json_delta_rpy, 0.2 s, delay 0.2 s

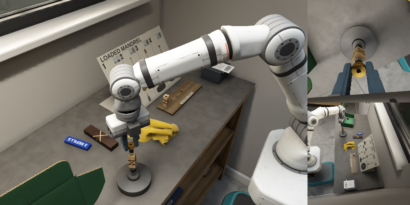R 512 404 192, 0 0 -100, -47 -88 0, 23. Camera 190 775 752, 42 -65 -63, -84 -54 0

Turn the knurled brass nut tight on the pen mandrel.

{"arm": {"position": {"x": 0.1, "y": -0.4, "z": -0.1}, "rotation": {"roll": 0.0, "pitch": -0.5, "yaw": -24.6}, "grip": 0.00}}
